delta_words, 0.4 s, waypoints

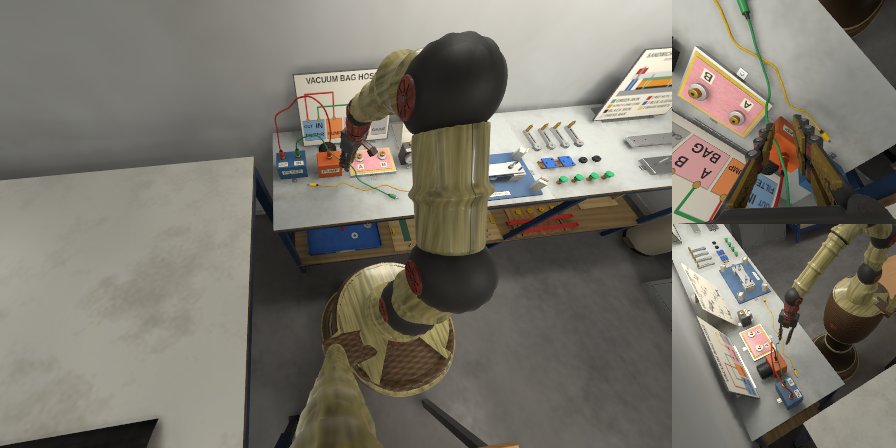R 50 712 604, -8 98 17, -65 8 -75, 30. Camera 865, 0 91 42, 100 0 0

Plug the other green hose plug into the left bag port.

R right 81 down 11 near 8 tipnear 15 ccw 12 tipright 17
